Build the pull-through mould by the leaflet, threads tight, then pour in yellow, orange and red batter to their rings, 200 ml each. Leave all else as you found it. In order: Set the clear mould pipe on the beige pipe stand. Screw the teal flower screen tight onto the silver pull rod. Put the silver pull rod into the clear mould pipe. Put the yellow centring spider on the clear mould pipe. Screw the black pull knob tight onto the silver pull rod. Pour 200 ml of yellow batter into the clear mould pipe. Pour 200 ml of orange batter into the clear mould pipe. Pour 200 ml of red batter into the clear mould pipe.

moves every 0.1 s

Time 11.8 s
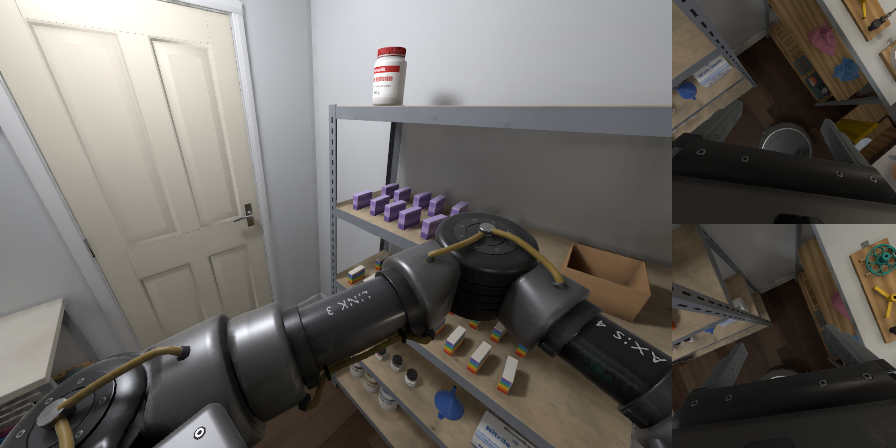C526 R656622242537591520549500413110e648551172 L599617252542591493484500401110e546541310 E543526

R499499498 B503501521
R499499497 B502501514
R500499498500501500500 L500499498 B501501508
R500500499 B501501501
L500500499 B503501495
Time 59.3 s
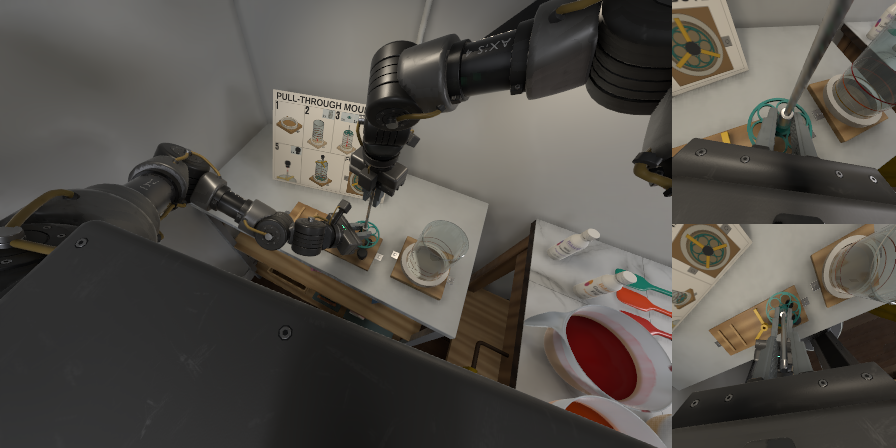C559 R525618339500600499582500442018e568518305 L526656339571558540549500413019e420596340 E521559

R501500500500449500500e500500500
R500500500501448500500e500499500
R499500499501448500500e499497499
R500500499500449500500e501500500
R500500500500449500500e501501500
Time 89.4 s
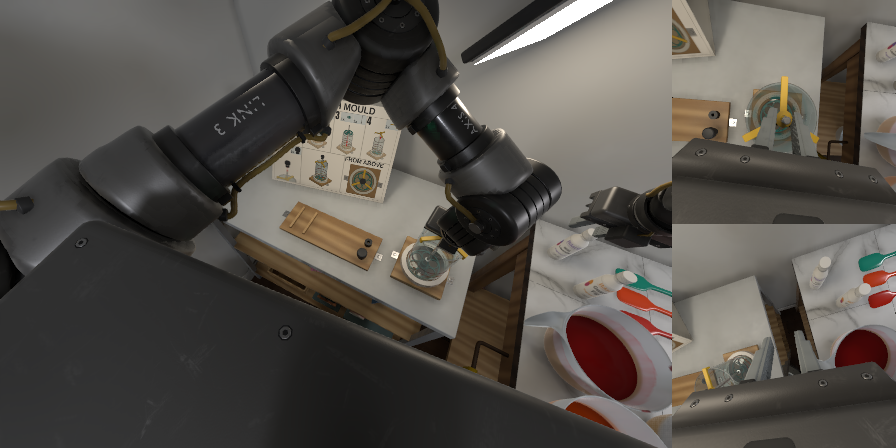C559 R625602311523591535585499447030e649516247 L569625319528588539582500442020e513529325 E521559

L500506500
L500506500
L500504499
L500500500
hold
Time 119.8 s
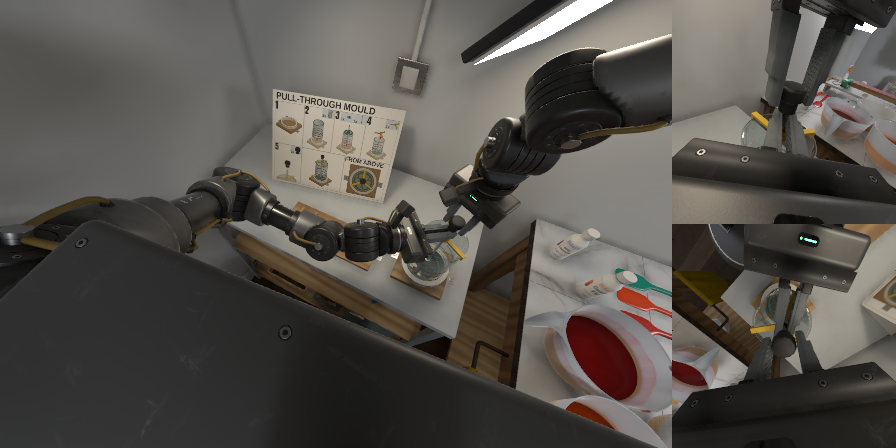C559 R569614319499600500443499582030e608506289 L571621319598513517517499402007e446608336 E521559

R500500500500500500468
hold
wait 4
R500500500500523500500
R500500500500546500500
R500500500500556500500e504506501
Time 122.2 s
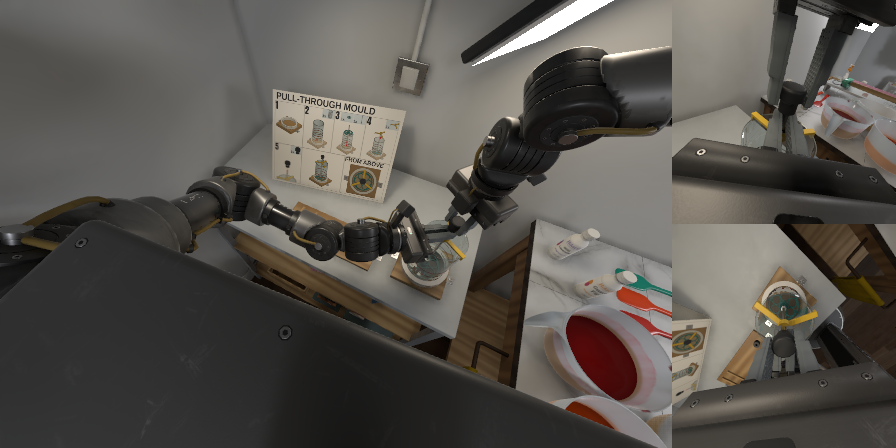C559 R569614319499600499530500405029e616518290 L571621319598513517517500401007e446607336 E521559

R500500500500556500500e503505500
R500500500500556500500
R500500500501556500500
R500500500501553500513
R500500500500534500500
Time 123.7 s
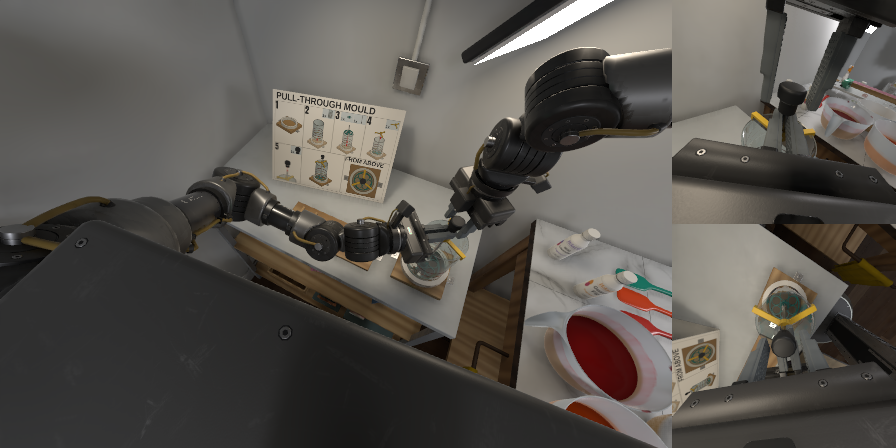C559 R569614319499600500533500406042e616518290 L571621319598513517517500402007e446608336 E521559

R500500500500444500500
R500500501500444500500e496493500
R500500500501443500500
R500499500501443500500
R500499499500443500500e497492499
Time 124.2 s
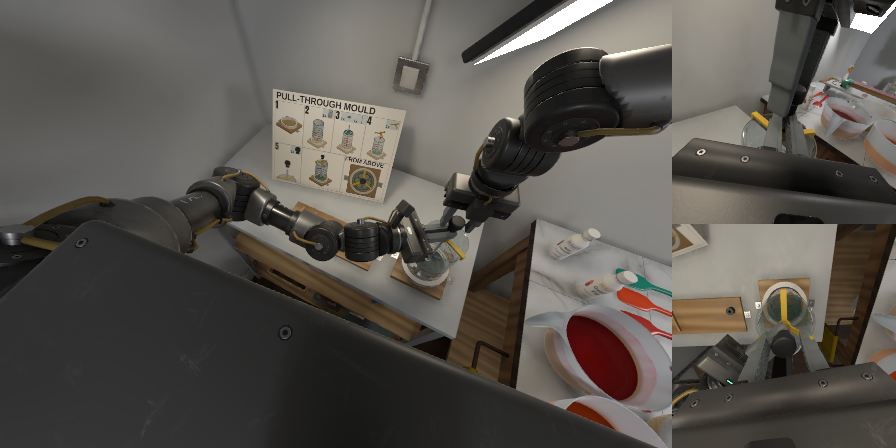C559 R569614319500600500598500481042e614514289 L571621319598513517517499402007e446608336 E521559

R500500500500444500500
R500500500500444500500e495493500
R500500500500443501500
R500499500500444500500e495491499
R500500500501444500500
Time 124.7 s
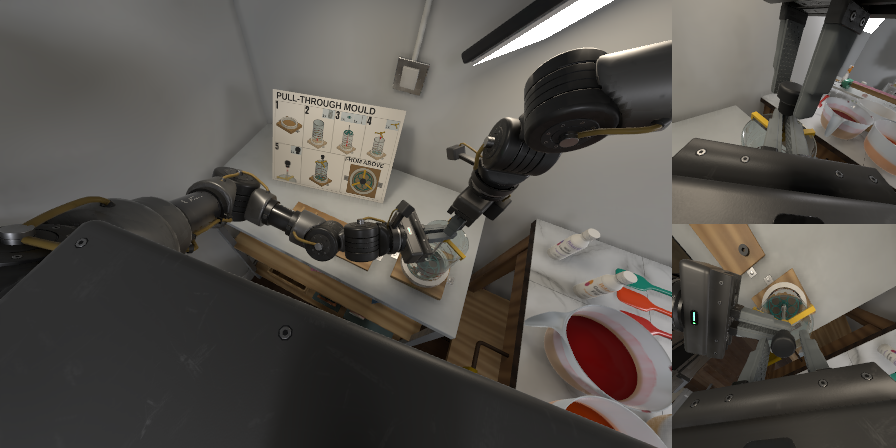C559 R569614319500600500567501574042e612511289 L571621319598513517517499402007e446608336 E521559

R500500500501443500500
R500500500500444500500e495492499
R500500499500444500500
R499500499500444500500
R500499500500448500500e494492499
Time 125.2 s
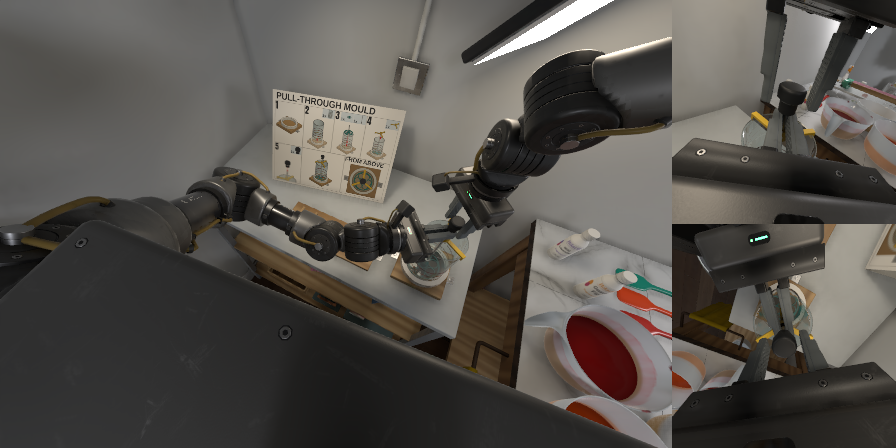C559 R569614318500600500470500595042e609507289 L571621319598513517517499402007e446608336 E521559

R500499500500467500500
R500500500500487500500
hold
R500500500500500500460
R500500500500500500460
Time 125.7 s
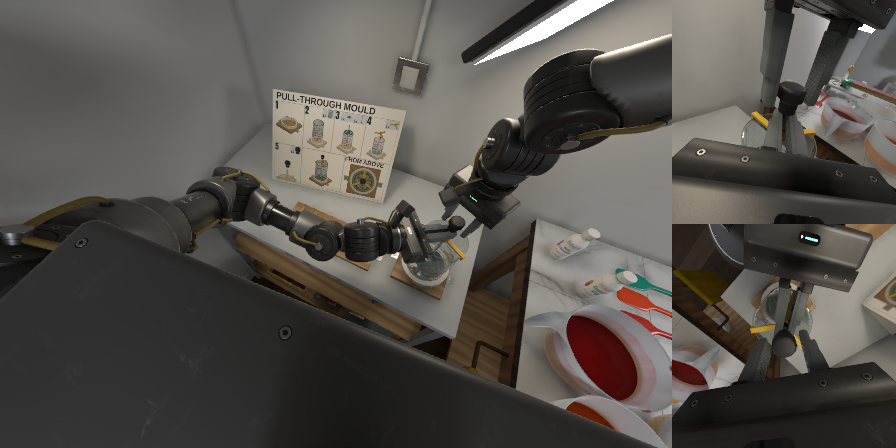C559 R569614319500600500443500582042e608505289 L571621319598513517517499402007e446608336 E521559

R500500500500500500460
R500500500500501500469
hold
R500500500500500500500
hold
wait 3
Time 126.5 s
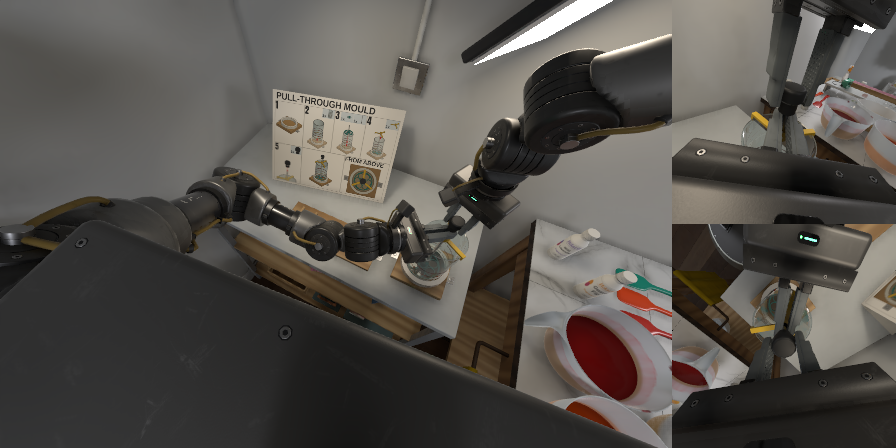C559 R569614319500600500443500582030e608506289 L571621319598513517517499402007e446608336 E521559

R500500500500522500500
R500500500500544500500
R500500500500553500500
R500500500500553500500e505505500
R500500500500553500500
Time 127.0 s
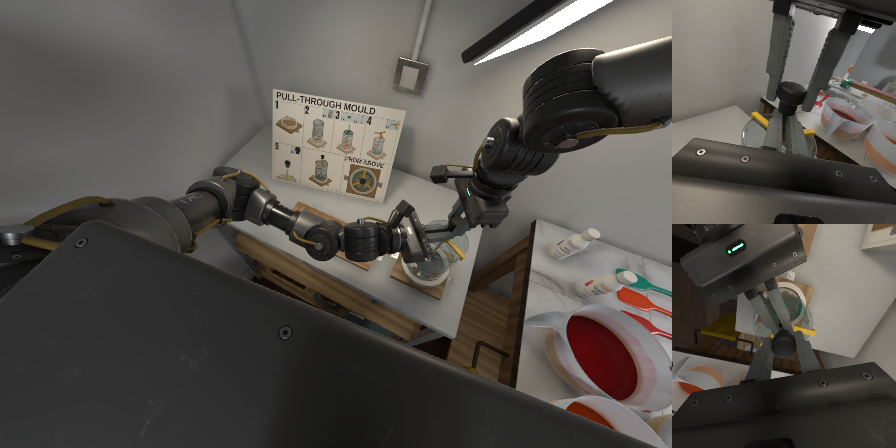C559 R569614319500600500509500600030e610508289 L571621319598513517517499401007e446607336 E521559

R500500500500553500500
R500500500500554500500e505506500
R500500500501554500500
R500500500501554500500
R500500500500550500500
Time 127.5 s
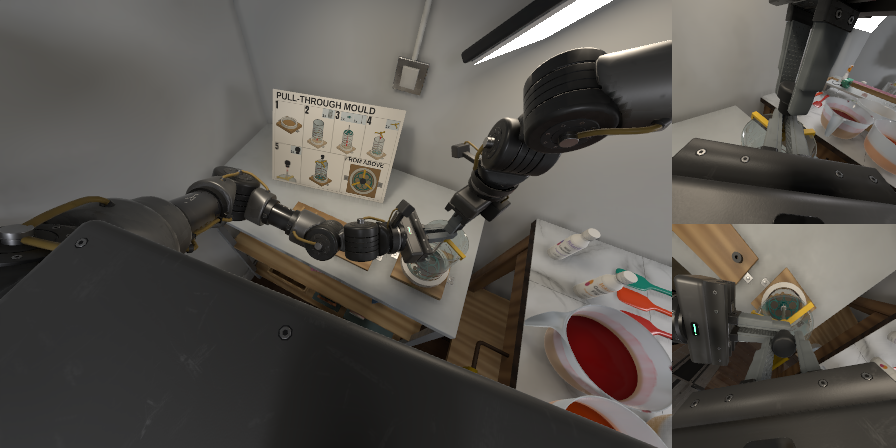C559 R569614318500600500588500548030e613512289 L571621319598513517517500401007e446607336 E521559

R500500500500532500500
R499500500500513500500
hold
hold
R500500500
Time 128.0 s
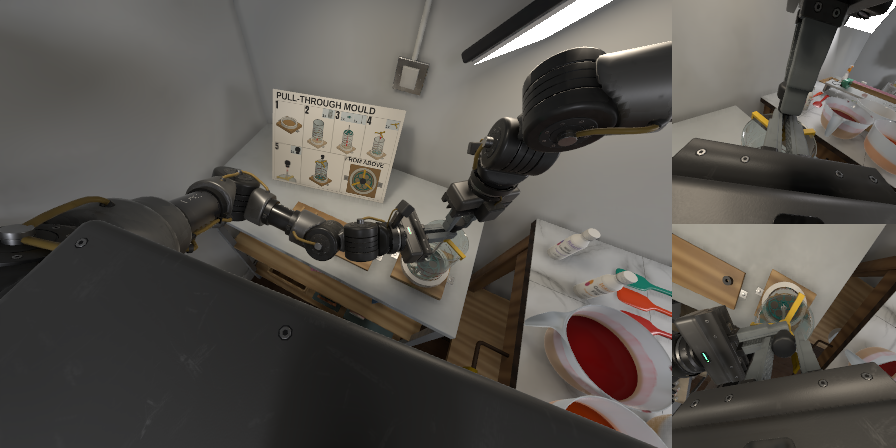C559 R569614319500600499598500521030e613513290 L571621319598512517517500401007e446607336 E521559

hold
R500500500501500500520 L500500499500500500523
Re498497500
hold
hold
L500500500
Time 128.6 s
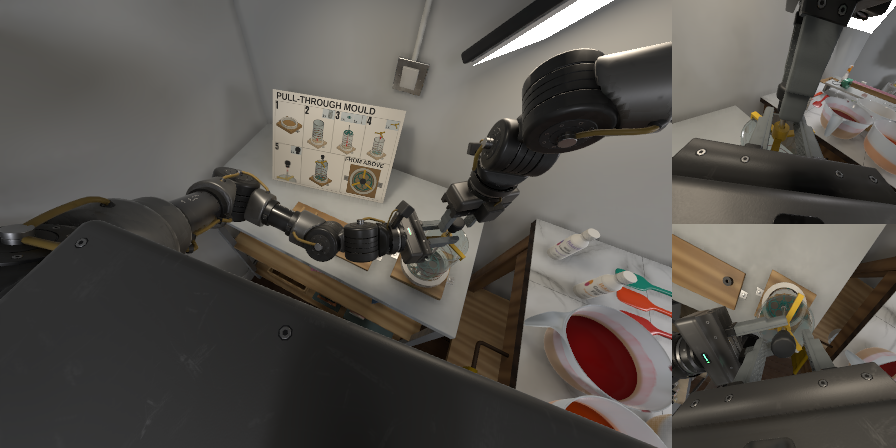C559 R569614319500600500598500521050e613513290 L571621318598512517517500401030e446608336 E521559

hold
hold
hold
R500490500 L490498498
R500480500 L479497497
R499470499 L468496495
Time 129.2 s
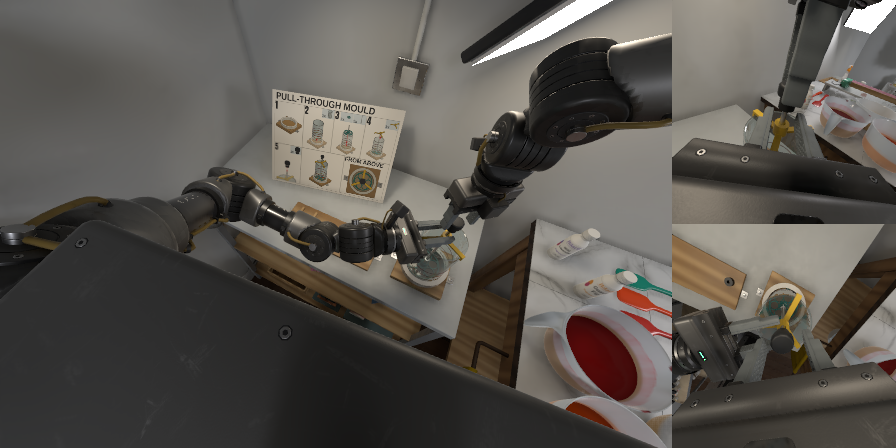C559 R569610319500600500598500521050e613510288 L566620318598513517517500401030e441608335 E521559

R499465499 L461496493500500500503
R499468500 L456498495e459496497
R500477500 L454503500500499501508e456492497
R500488500 L454509507499499502500
L454516512499499503506
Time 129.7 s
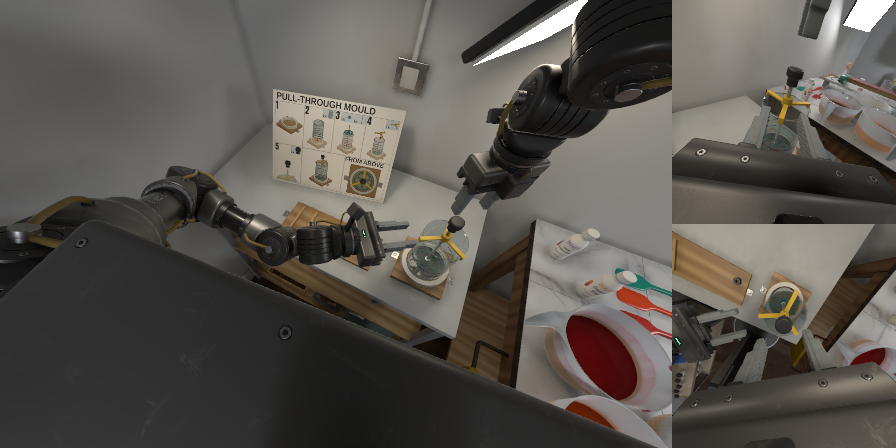C559 R569597319500600501598500521050e613501283 L544621317597514518518499402038e420605334 E521559

L454519516499499503500
L453521518500499504506
L454522518500499504500e459478492
L454522517499498504506e463478491
L455521518499498504500e465478490
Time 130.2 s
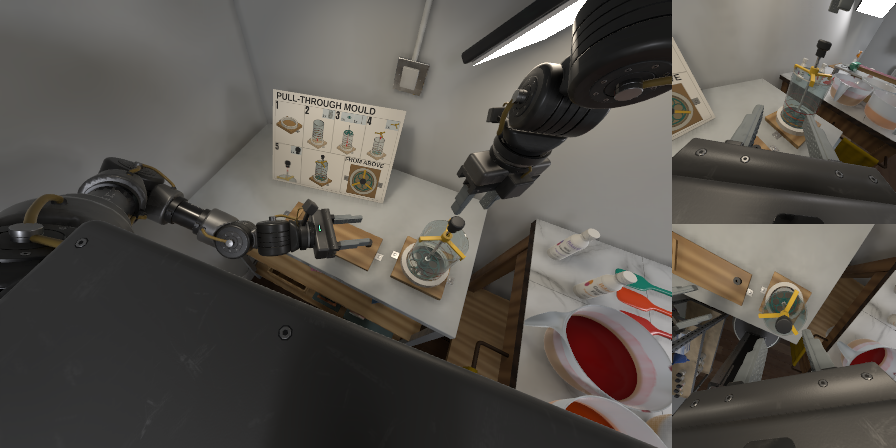C559 R569597319500600500598500521050e613501283 L519632326596521520521500402056e397594329 E521559

L455521518499499504506e467479488
L455521518499499504500e470479488
L454521517499498504505e474481488
L456520517500498504500
L459519516500499504503
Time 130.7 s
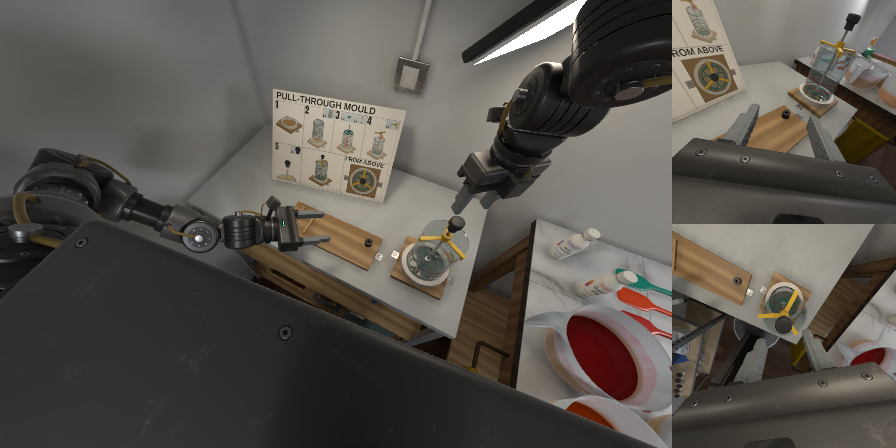C559 R569596319500600500598500521050e613501283 L495642335593528522524500403067e382584323 E521559

L468515513500499503500
L478511509500499502500
L489506505
L497502501
hold
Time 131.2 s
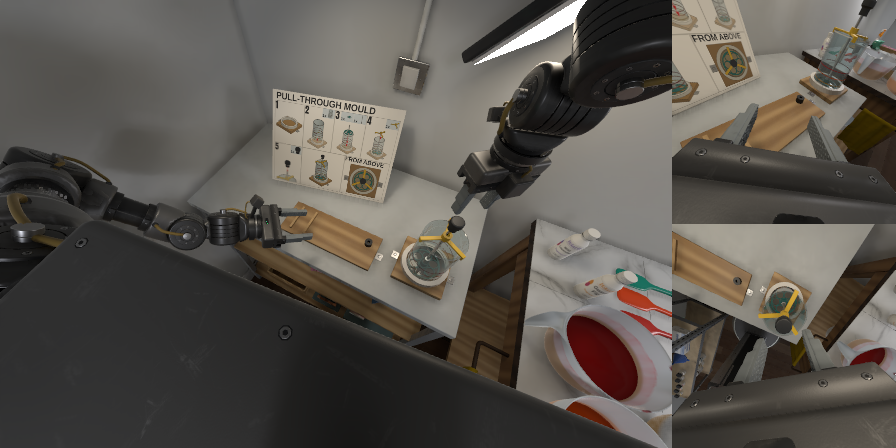C559 R569596319500600500598500521050e613501283 L485648339592531523525500403070e377580320 E521559

hold
hold
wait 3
B499500496
B498500485
B496500470
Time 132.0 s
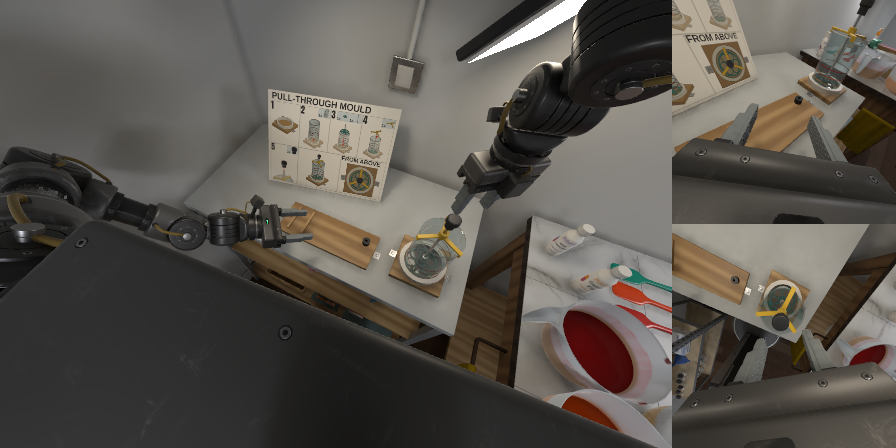C559 R569596318500600500598500521050e613501284 L485648339592531523525500403070e377580318 E521559

R502500499 L502499499 B493500455
R503500498 L503499499 B491500443
B490501435
B489501430
B489501430
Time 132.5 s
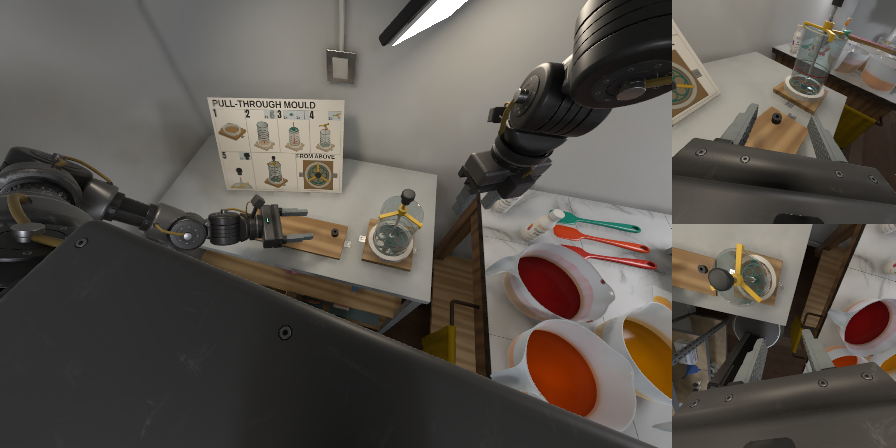C559 R569597318500600500598500521050e611501286 L485647339592531523525500403070e375581317 E521559

B490501434
B491501442
B493500452
B495500466
B497500482
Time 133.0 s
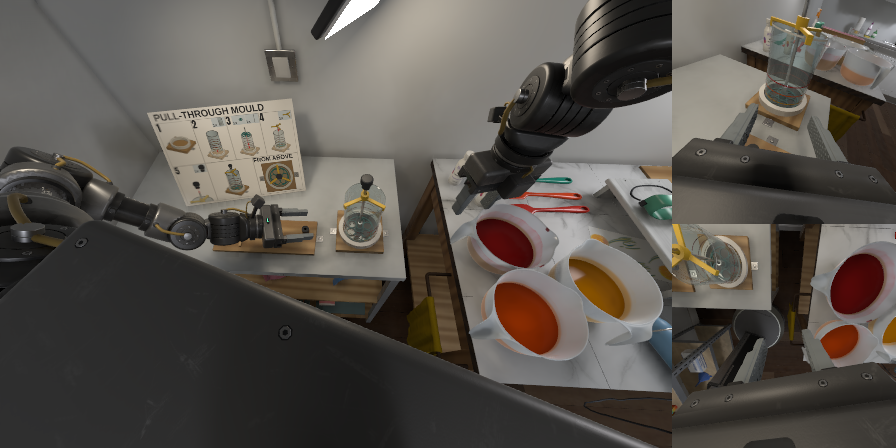C559 R569596318500600500598500521050e612501284 L485647340592531523525500403070e376581320 E521559

hold
R498500502 L498500500
L498500500
R500500500
hold
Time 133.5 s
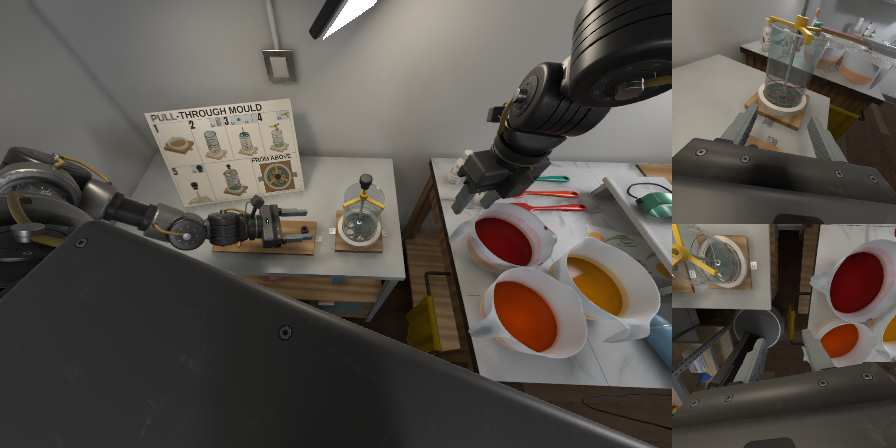C559 R569597319500600500598500521050e613501283 L485647339592531523525500403070e377580320 E521559

hold
hold
hold
R506502497500505500500
R513504494501510501500
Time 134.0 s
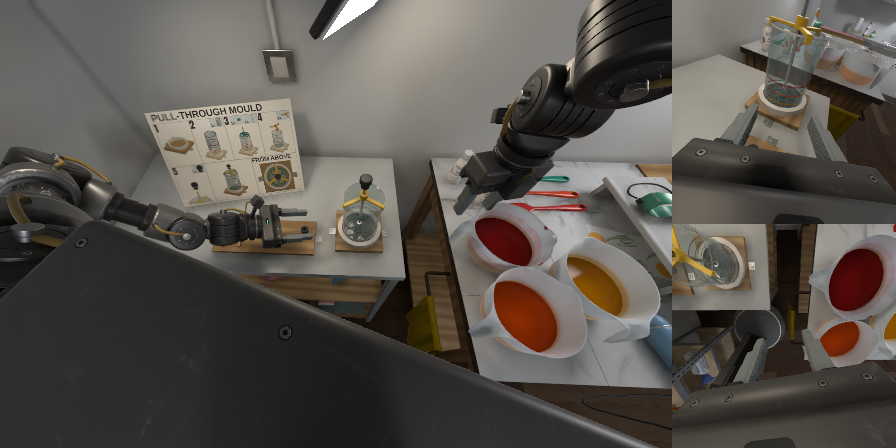C559 R571597318500600500599500517050e614501282 L485647339592531523525500403070e378580320 E521559

R517506492501513501500
R519506491501514501497
R521506490501516501500
R523507490502518501500
R523508489502518501500
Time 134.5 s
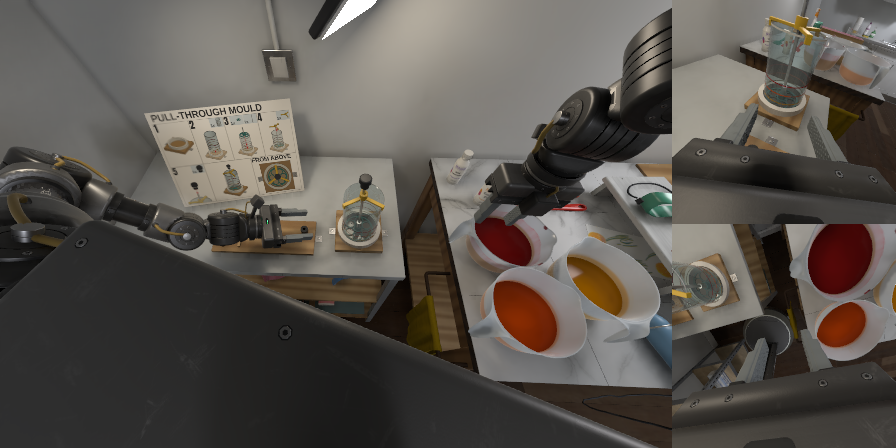C559 R581600313498600504599502488047e625505276 L485647339592531523525500403070e377580320 E521559

R525508488501519501500
R525508488501519501500e520506482
R525508488501519501500e519505481
R525508489502519501500
R525508489502520501497
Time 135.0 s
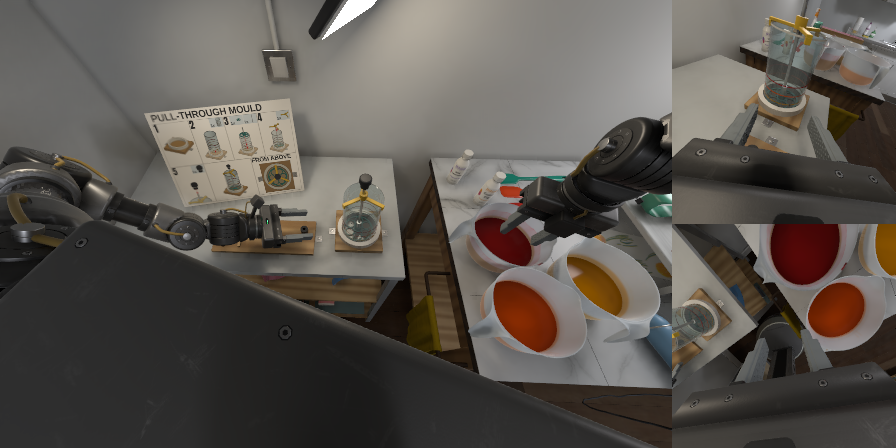C559 R594605307498600507589505454047e636509266 L485647339592531523525500403070e377580320 E521559

R525508489501520500500
R525508489501519500500
R525508488501519501500
R525508488502519501500
R525508488502519501500
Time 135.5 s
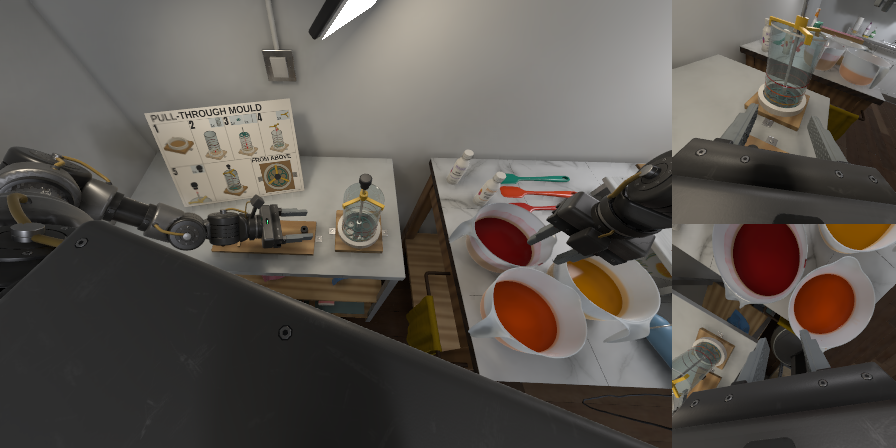C559 R608609301499599510567508426044e646515255 L485647339592531523525500403070e377580320 E521559

R525508489502519501500
R525508489501519501500e512507478
R525508489501519501497
R525508489501520501500
R525508488502520501500e513519475
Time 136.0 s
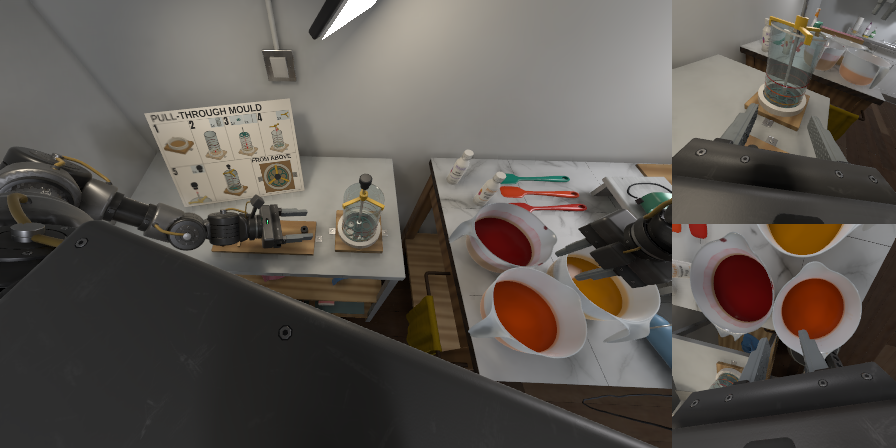C559 R621614295501599512536511407041e653520242 L485647339592531523525500403070e377580320 E521559

R525508488502519500500e513520475
R526508488501519500500
R526508488501519501500
R524508489502519501500
R524508488502519501497
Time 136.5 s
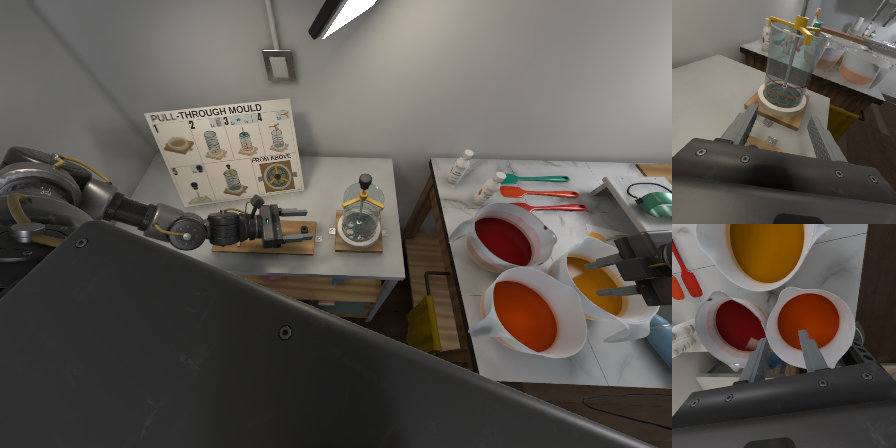C559 R634618289504599515502515401041e658529229 L485647339592531523525500403070e377580320 E521559

R525508488501519501500
R526508488501519501500
R525507489501519500500
R525507489502519500500
R525508489502519501500e501506483
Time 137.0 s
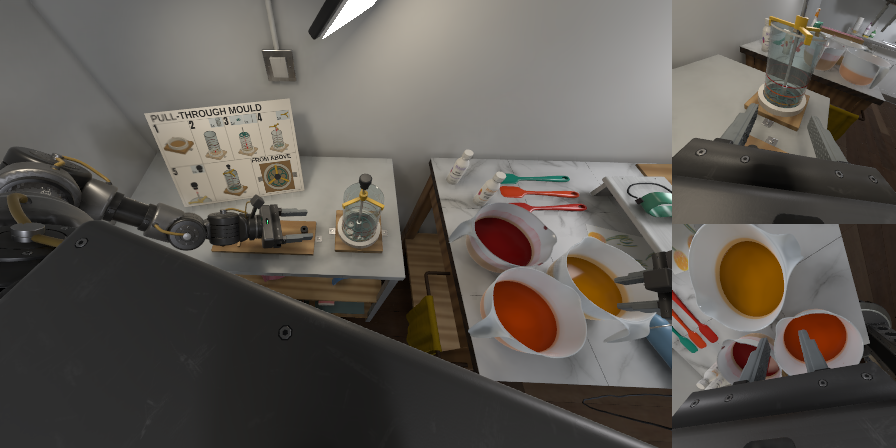C559 R648622283508599515467517407040e660534219 L485647339592531523525500403070e377580320 E521559

R525510488502519501500
R525513489501519501500
R521523493501515501500e502518492
R516531499501510500500e502520500
R509532501e501516506
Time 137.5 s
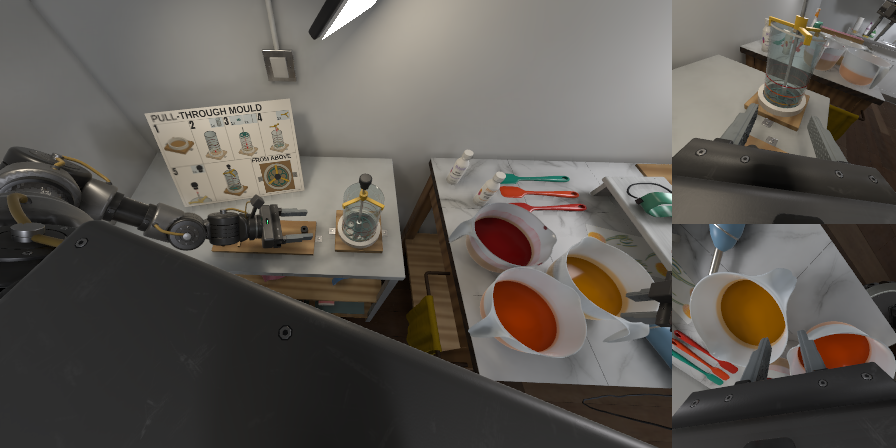C559 R658634279510598515444518419038e661541214 L485647339592531524525500403070e377580320 E521559

R504526503e501513506
R501514502
R500504501
hold
hold
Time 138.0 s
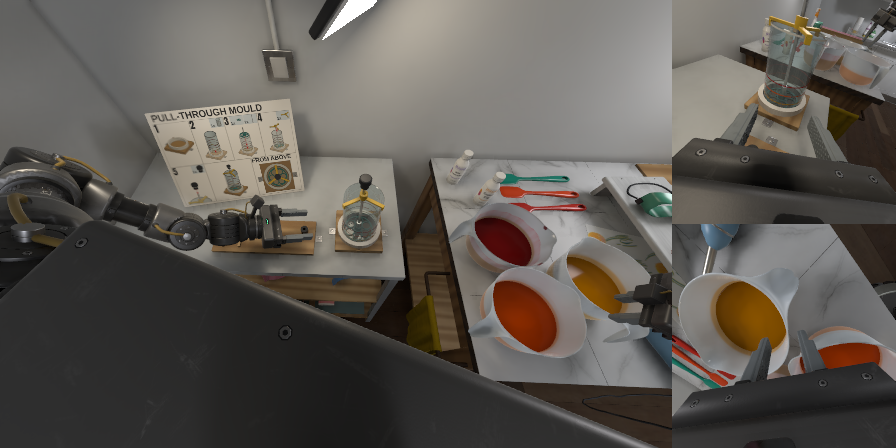C559 R659639280510598515444518419038e661545216 L485647339592531523525500403070e377581320 E521559

R501508500
R501517501
R502522502
R502523503500501500500
R502523504
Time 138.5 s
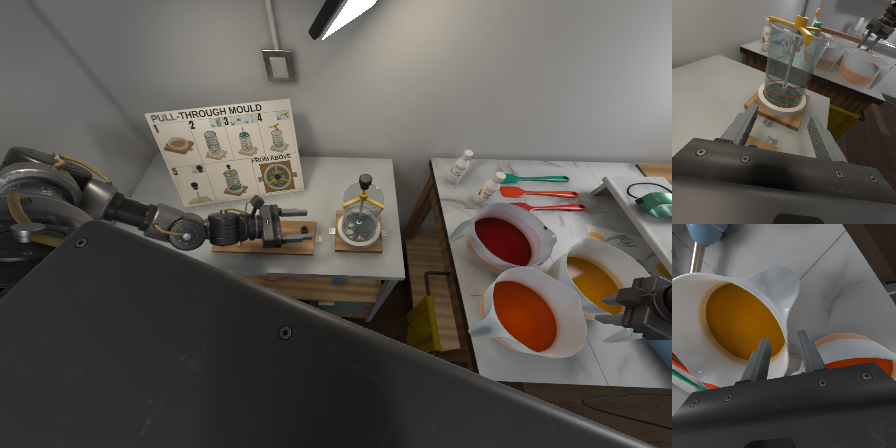C559 R660649281510598514443518420038e661548219 L485647339592531523525500403070e377581320 E521559

R502523504500500500500
R502521503
R502517502
R501510501
hold
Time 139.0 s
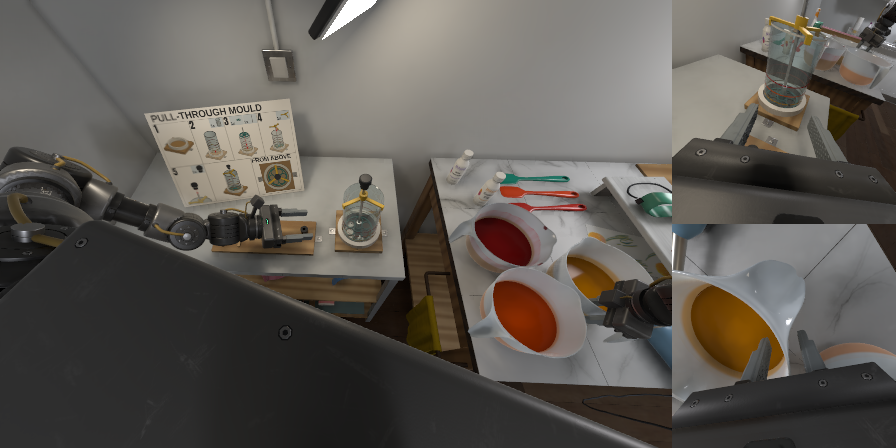C559 R661657282510598514443517419038e660552223 L485647339592531523525500403070e377580320 E521559

R500500500
R500500500500500500462
hold
hold
hold
hold
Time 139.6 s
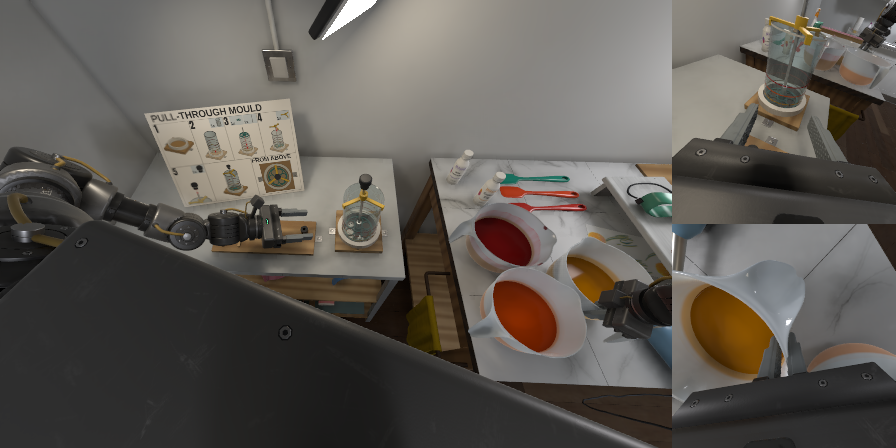C559 R661657282510598514443517419004e660552223 L485647339592531523525500403070e377581320 E521559

hold
hold
hold
hold
R499487500
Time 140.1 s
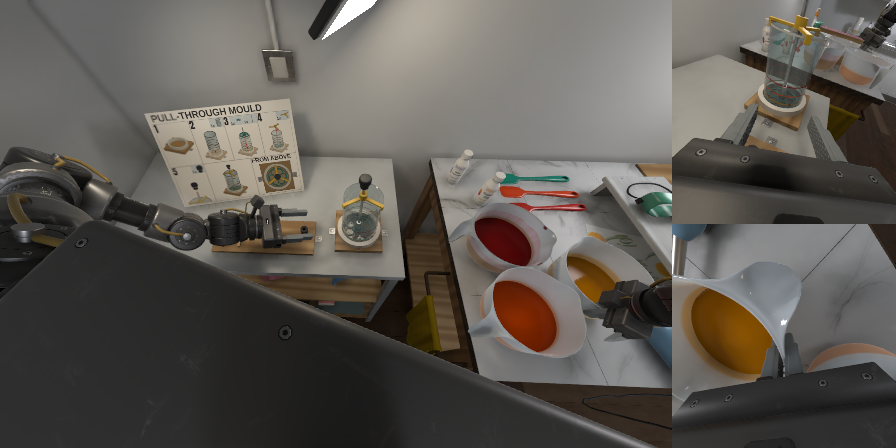C559 R661657282510598515443518420004e660552223 L485647339592531523525500403070e377581320 E521559

R499474500
R501460504
R500452504
R499445502
R499444501
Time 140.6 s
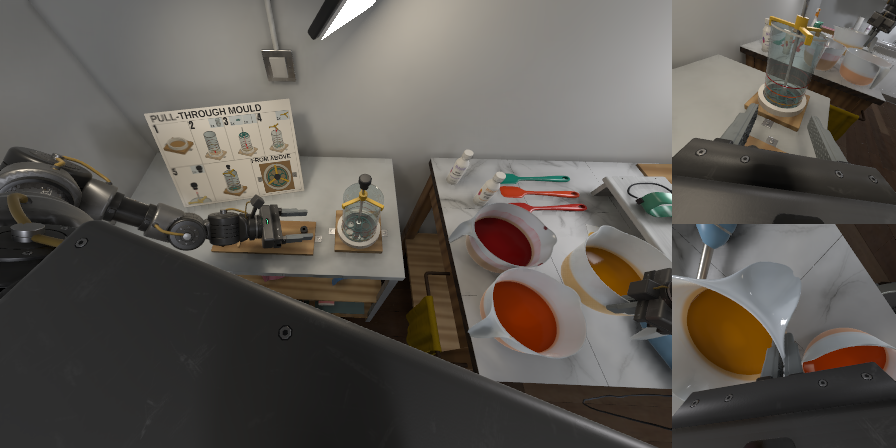C559 R660639282508599511443514419004e660545219 L485647339592531523525500403070e377580320 E521559

R500447503
R499450504503498498500e499484490
R494453511503494498500e498482500
R488459518503489498500e498483507
R481472525503485498500e498487515
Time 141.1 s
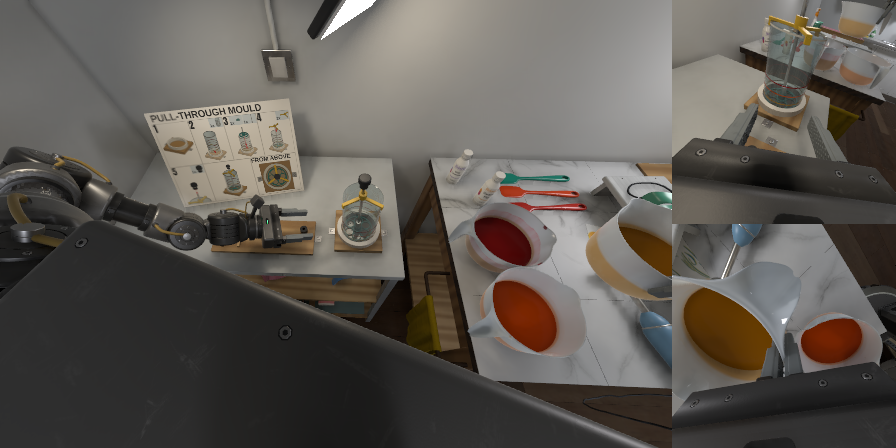C559 R657616285507599512450514414004e660536219 L485647339592531523525500403070e376580320 E521559

R477486530504482498500e497488520
R476496530503481498500e496487523
R476498530503481499500e495490525
R476498529503481499500e495494524
R476498529504481499500e494495524
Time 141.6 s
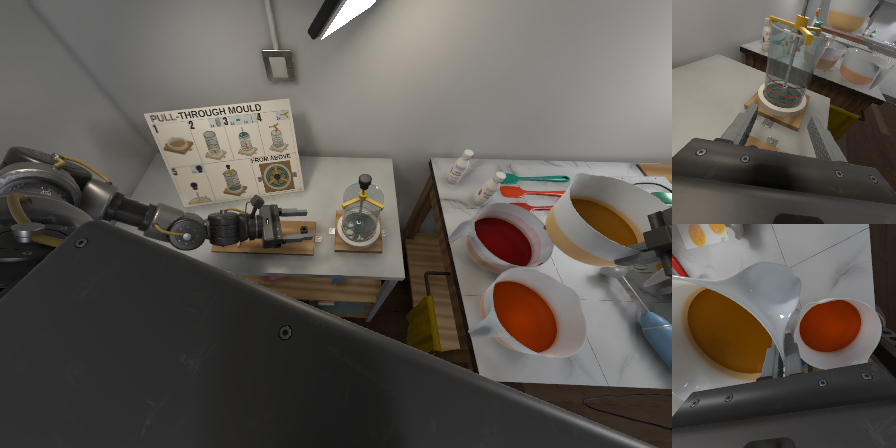C559 R645614300502599514483514403004e657531233 L485647339592531523525500403070e377580320 E521559

R476498529504481499500e493497525
R476499529504481499500e493496523
R475499529504481500500e492499524
R475499529504481500500e492504524
R476499529504481500500e491504524
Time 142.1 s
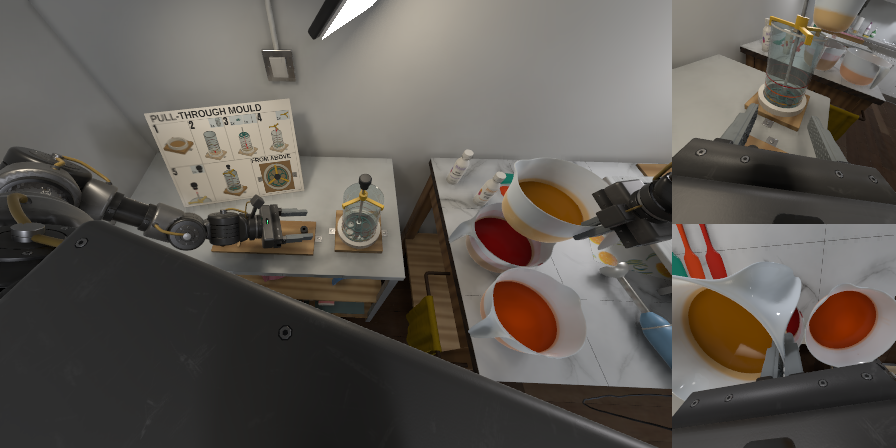C559 R633616315497599514518514403004e652530250 L485647339592531523525500403070e377580320 E521559

R476498528503481500500e489501525
R476498528503482500500e487498525
R475499528504482501500e486500525
R475499528504481501500e486500523
R476499528504481501500e484500524
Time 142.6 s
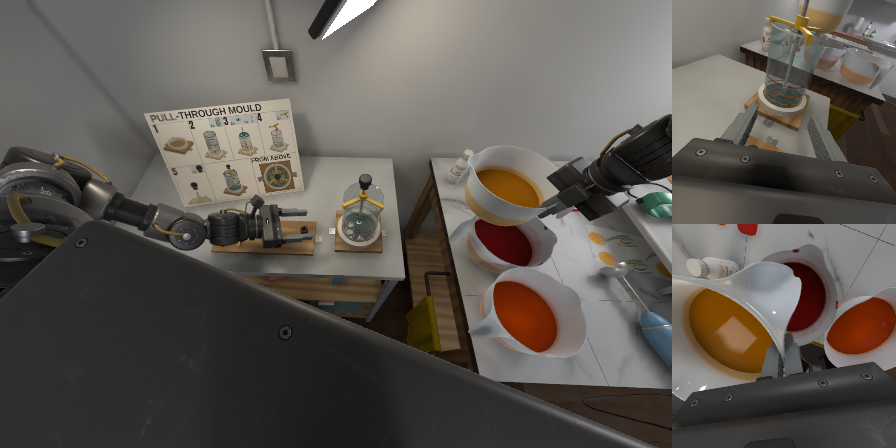C559 R620617330492599512551514415004e643530266 L485647339592531523525500403070e377580319 E521559

R476499528503481501500e482501525
R476499527503481502500e481500524
R475499528503481502500e479500524
R476499528503482502500e478500523
R476499527503482502500e476503524
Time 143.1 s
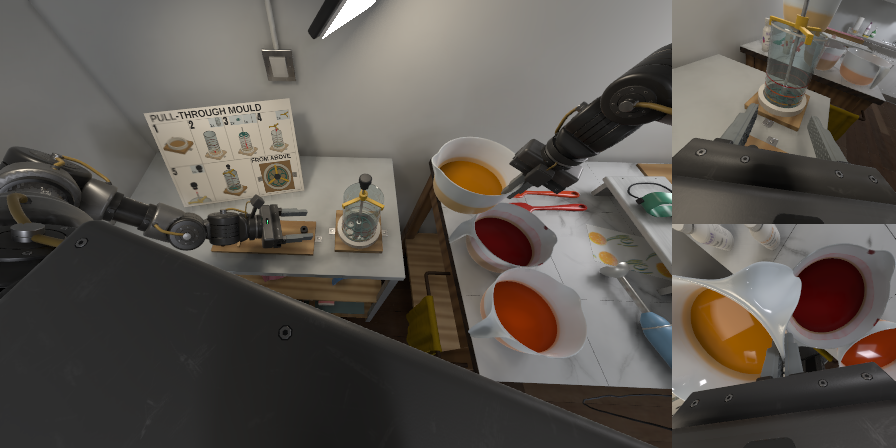C559 R608619345488599508578515439004e630530282 L485647339592531523525500403070e377580319 E521559

R476499527503482502500e474502523
R476499527502481502500e470503524
R476499527502481502500e468504523
R475499528503482503500e465506523
R476500527503482503500e461507522
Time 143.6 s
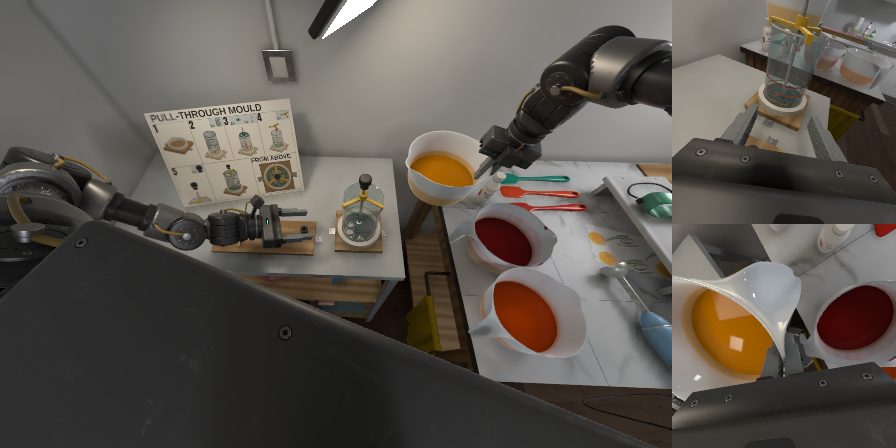C559 R595621360485599504594515470004e611532297 L485647339592531524525500403070e377580319 E521559

R477498525503483502500e458507520
R477497522503484500500e460506516
R479493514504488497500e475497508
R482490504505493494500e490487501
R485485498506497494500
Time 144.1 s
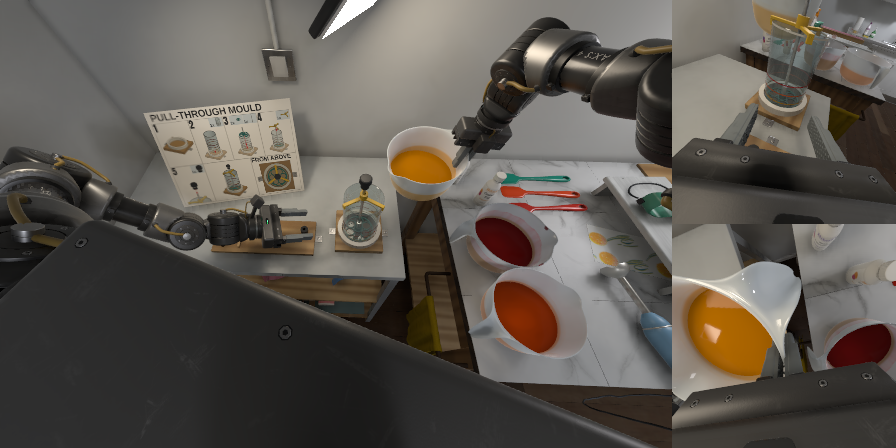C559 R585620370493600505600507495004e593532304 L485647339592531523525500403070e377580319 E521559

R488485493506499495500
R490485492505499496500
R491487493504499498500
R494491496
hold
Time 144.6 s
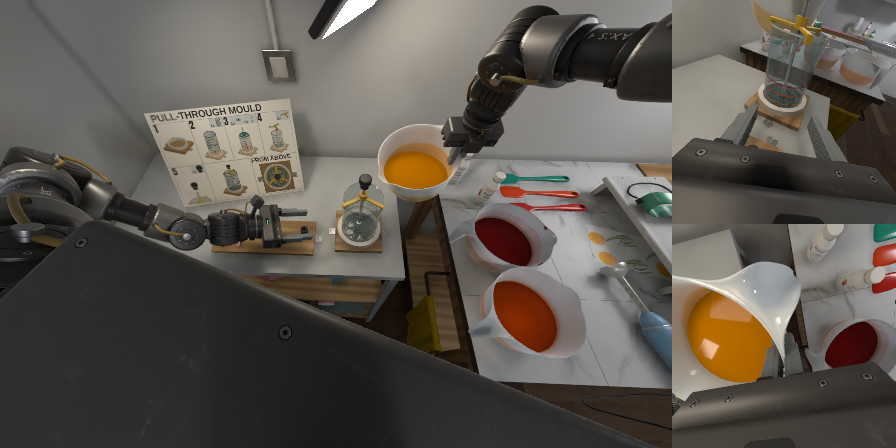C559 R580615368505599513600496497004e595524302 L485647339592531523525500403070e377580320 E521559

R499496499
hold
hold
hold
R498496498
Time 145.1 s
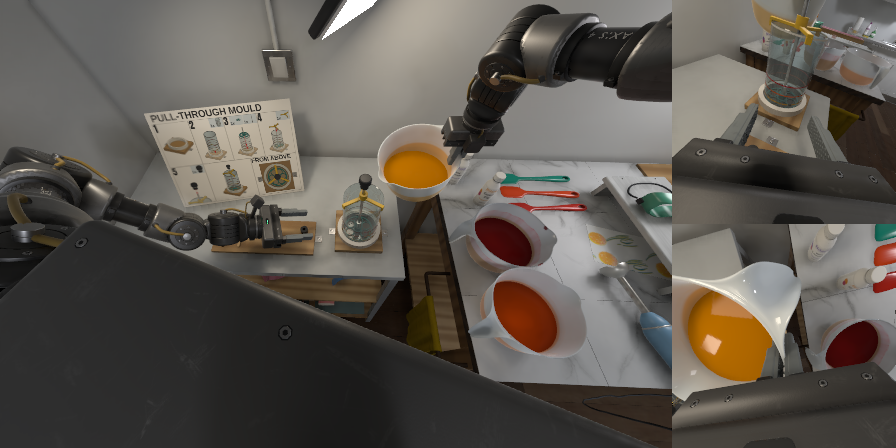C559 R580615368504599513600496497004e594524302 L485648339592531523525500403070e377580320 E521559

hold
R498496498
hold
hold
hold
